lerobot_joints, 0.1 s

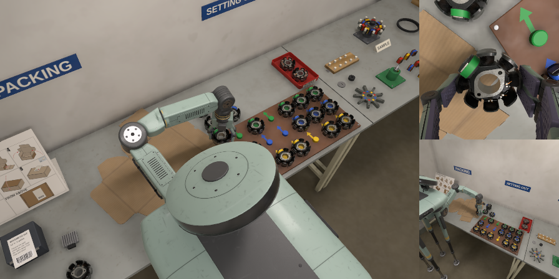R joints -15 108 83 113 70 90 -62, 541 -302 81, -1 1 -100, -60 -80 0, 82. Torso joints 566. Base. Camera -119 190 1225, 48 -31 -82, -55 -83 0
{"j1.pos": -15.3, "j2.pos": 108.0, "j3.pos": 82.8, "j4.pos": 113.0, "j5.pos": 70.2, "j6.pos": 90.0, "j7.pos": -62.2, "grip.pos": 68, "t1.pos": 565.6, "forward.pos": 0.0, "left.pos": 0.0, "turn_left.pos": 0.0}

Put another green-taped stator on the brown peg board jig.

{"j1.pos": -4.8, "j2.pos": 106.6, "j3.pos": 84.5, "j4.pos": 105.0, "j5.pos": 72.7, "j6.pos": 91.1, "j7.pos": -56.1, "grip.pos": 60, "t1.pos": 564.9, "forward.pos": 0.0, "left.pos": -0.2, "turn_left.pos": 0.0}
